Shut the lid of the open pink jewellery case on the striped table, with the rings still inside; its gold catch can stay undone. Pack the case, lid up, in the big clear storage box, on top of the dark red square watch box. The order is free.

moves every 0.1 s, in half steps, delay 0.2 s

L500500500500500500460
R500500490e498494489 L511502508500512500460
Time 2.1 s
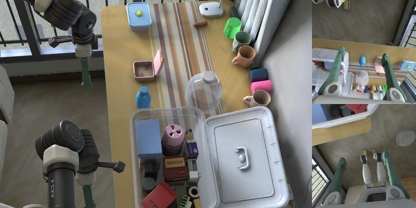C559 R466792352500600500507500400124e467702280 L456787454500600500493500600124e386693476

R501500474e493482474 L529508520500532498460
R505500456e494480456 L543512531501548496460
R505500442 L552514537501560494460
R503500444 L557516540503564494460
R502500458 L559518540505566495462
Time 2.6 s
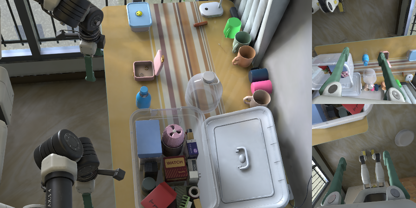C559 R467792345501600500507500400124e466699274 L463788459502600500521500598091e390693475

R503500476 L559520542505566493500
L557520544503566493500
L557522542505566493500
L557522540507566493500
L557524540507566493500
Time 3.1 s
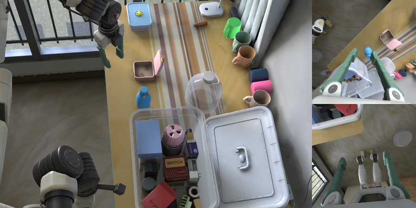C559 R467792337501600500507500400124e467699264 L479794470506600500575495566046e400694474

L557524540507566493500e540520504
L557526542507566493500e542524504
L557528542507566493500
L557528542509566494500
R500500498 L559528540511564494500e545528499
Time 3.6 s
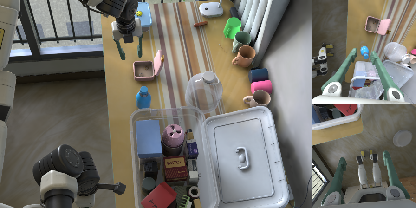C559 R467792337501600500507500400124e467698265 L494801482511599500599489509046e413697473

L557532540511564494500e544534503
L557534542511566494500
L557534542511566494500
L557534540511564494500
L559534540514564492500
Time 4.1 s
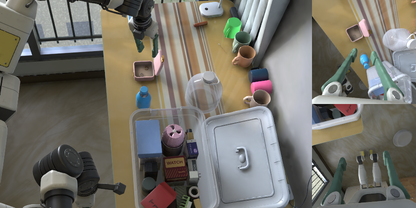C559 R467792337501600500507500400124e467698265 L510809493516599501584487448046e427704470

L559536540514564492500
L557540542513564494500
L557540542515564495500
L550536536513558494500
L541528528511546494500
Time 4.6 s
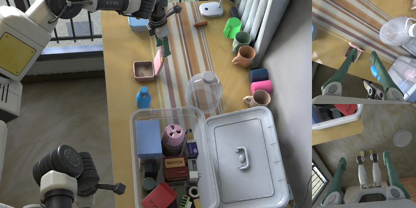C559 R467792337501600500507500400124e467698265 L526819505521598502538494408046e442716466

L527518519509528496500
hold
L502500500500502498500
hold
hold
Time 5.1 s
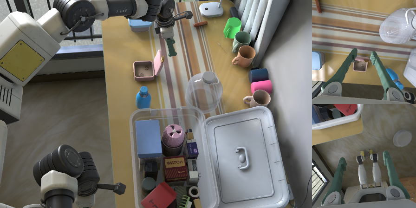C559 R467792337500600500507500400124e467699265 L534825510523597502509500400046e450727465

L500514500
L498532500
L498556500
L498576500
L490580500500498498500
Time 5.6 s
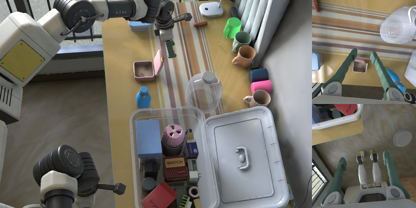C559 R467792337500600500507500400124e467699265 L534829510524597502509500400046e450729465

L482568499501498496500
L468536498502500490500
L454504497501500484500
L444486497501500476500
L444486497502500470500
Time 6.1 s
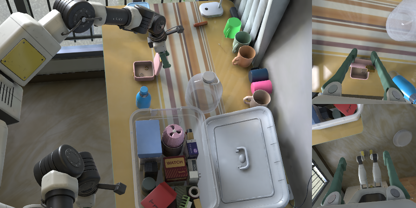C559 R467792337500600500507500400124e467699265 L529845510529596503510500400046e448734470

L446494496503500466500
L446504496503500466500
L450514494502502468500
L456520495502502470500
L466522497501500476500
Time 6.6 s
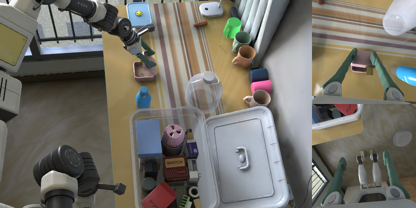C559 R467792337500600500507500400124e467699265 L513844509556583506510500400046e421725485

L474522497501500482500
L480522498500500490500
L484522499
L489520502500500500500
L492518500
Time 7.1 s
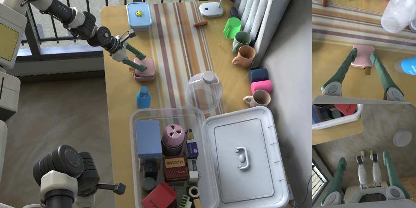C559 R467792337500600500507500400124e467699265 L505850508569572506510500400046e404734494

L494514499
L496514499
L496514499
hold
hold
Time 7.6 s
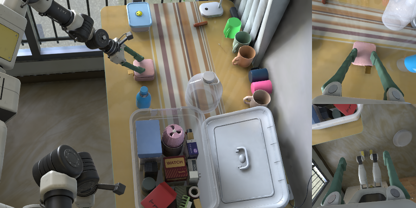C559 R467792336501600500507500400124e467698265 L504853508570571507510500400046e404737495

L496500499
L498490500500500502540
L510488502500500500540
L524492503500500500540
L530500502500500502540
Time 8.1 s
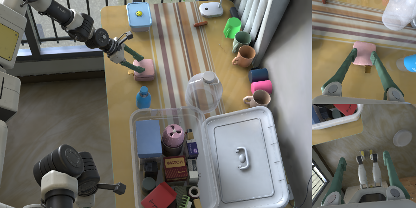C559 R467792337500600500507500400124e467699265 L504852508569572507510500400050e403736495

L534500503500498500540
L530500504
L522500502500500500515
L512498500
L504500499
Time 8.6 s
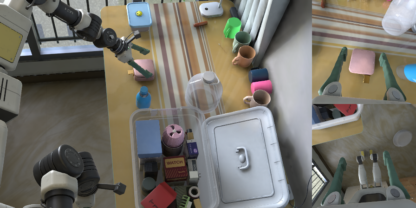C559 R467792337500600500507500400124e467699265 L511852509569572507510500401111e409737494

L500514500
L500530500
L498540502
L498542502
L500532500
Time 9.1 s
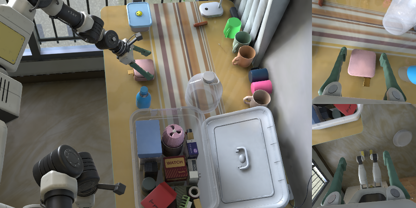C559 R467792337501600500507500400124e467699265 L513856509569572507510500401112e412739493

L500524500
L500518498
L500514500
L500508500
hold
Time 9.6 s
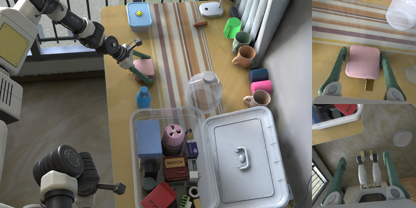C559 R467792337501600500507500400124e467699265 L512863508569572507510500401112e415745493

hold
L500500500500500500472
hold
L500500500
hold
hold
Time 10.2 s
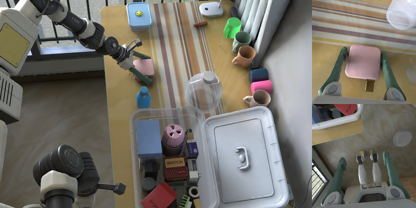C559 R467792337500600500507500400124e467699265 L512864509569572507510500401106e416745493

hold
L500500500
L500494500
L500486500
L502474500
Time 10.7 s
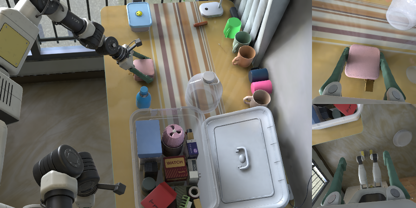C559 R467792337500600500507500400124e467699265 L512864509569572507510500401094e416745493

L500470500
L500480500
hold
hold
hold
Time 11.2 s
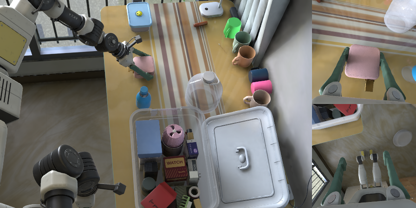C559 R467792337500600500507500400124e467699265 L512858508569572507510500401094e413742494

L501482494
L502460488e493468497
L503436482e492444490
L507414475e486432487
L508404471e476426485
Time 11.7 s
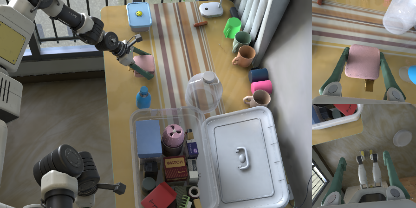C559 R467792337500600500507500400124e467699265 L513855507569572507510500401094e412739493

L508400467e480424480
L508402459
L512408447
L517416436
L519426426
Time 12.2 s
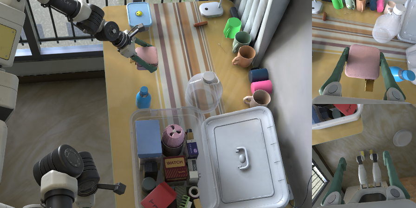C559 R467792337500600500507500400124e467699265 L515829499569572507510500401094e407719489

L520438416500504500500
L522450409500508500500e522454461
L523466401498510502500e529464465
R500500500 L526480397498510502500e525492485
L526488397500508500500e530506492
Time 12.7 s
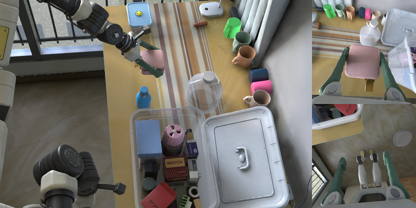C559 R467792337500600500507500400124e467699265 L520810478569572506508501400094e409703479

L524496397500508500500e539508487
L525498395500508500500e542518492
L525500395498508500500e547520489
L524498397498508500500e552520484
L525498395500508500500e556528484
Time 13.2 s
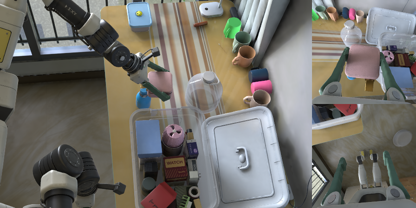C559 R467792337500600500507500400124e467699265 L527807449569572500500500400094e419704475

L525500395500508500500e560534483
L525500395498508500500e561534477
L527498395498508498500e563536471
L524500397500508498500e566540466
L525500395500508500500e567542462
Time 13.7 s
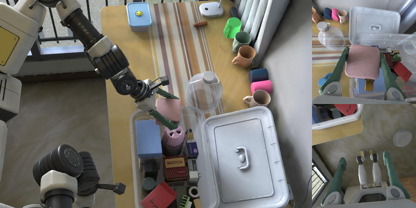C559 R467792337501600500507500400124e467698265 L534807420569572495493500400094e435711469

L524506397498506500500e567550458
L522520409498506500500e562562463
L519536424500506498500e555568468
L514552452500504498500e541566479
L505566474e531564490
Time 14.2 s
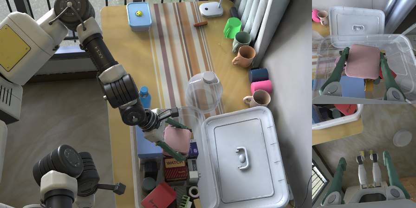C559 R467792337500600500507500400124e467699265 L541809392568572491487500401094e453724459

L502572492e516564503
L500570498e511554504
L498558500e507542505
L498544500e504532501
L500534502e502526500
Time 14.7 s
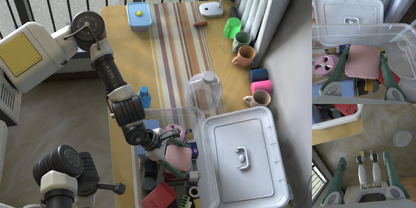C559 R467792337501600500507500400124e467699265 L543827384569572490485500401094e461741456

L500528500e502524500
L500518500e502514502
hold
hold
hold
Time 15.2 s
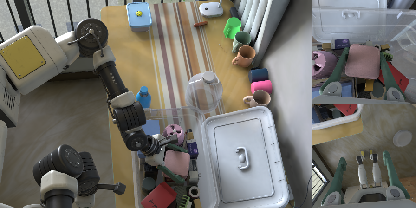C559 R467792337500600500507500400124e467699265 L543836384569572490485500401094e462748456

L498502500
L500506500
L500506500
L500508500
L500512500
L500500500
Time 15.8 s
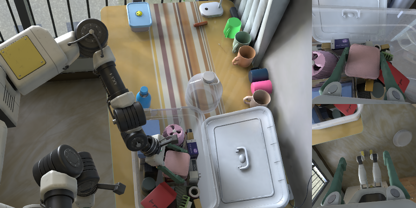C559 R467792337501600500507500400124e467699265 L543836384569572490485500401094e462748456

hold
hold
hold
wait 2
L500502500500500500514
hold
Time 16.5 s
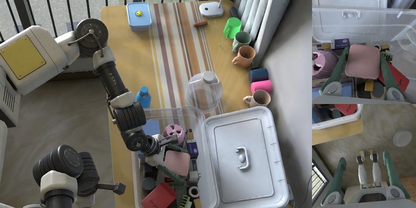C559 R467792337500600500507500400124e467699265 L543836384569572490485500401094e462748456

hold
hold
hold
hold
L500494500
L500480500
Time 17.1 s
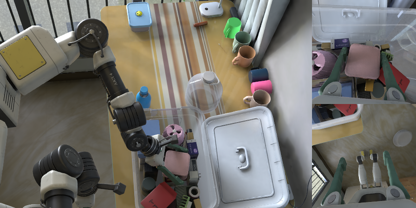C559 R467792337500600500507500400124e467699265 L543836384569572490485500401108e462748456

L500466500
L500452500
L498444502500500500516e493470507
L494440501e493470507
L487436502
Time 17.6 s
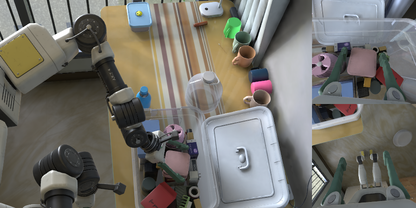C559 R467792337500600500507500400124e467699265 L543828384569572490485500401108e461743456

L481428504
L475432505
L479444504
L487464502e491480502
L494484499e498496502
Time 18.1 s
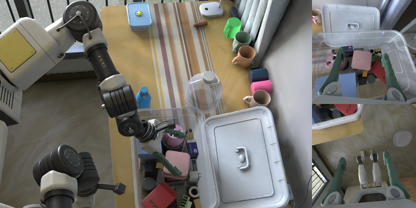C559 R467792337500600500507500400124e467699265 L538809385569572489485500401124e457732458

hold
hold
hold
hold
hold
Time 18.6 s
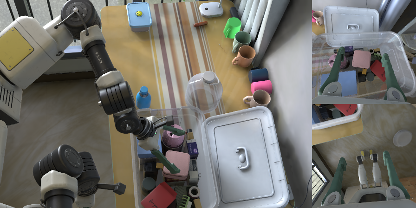C559 R467792337500600500507500400124e467699265 L536806385569572490485500401124e456730459

hold
hold
hold
hold
hold
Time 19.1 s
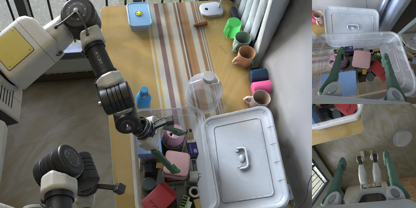C559 R467792337500600500507500400124e467699265 L536806385569572490485500401124e456730459

done
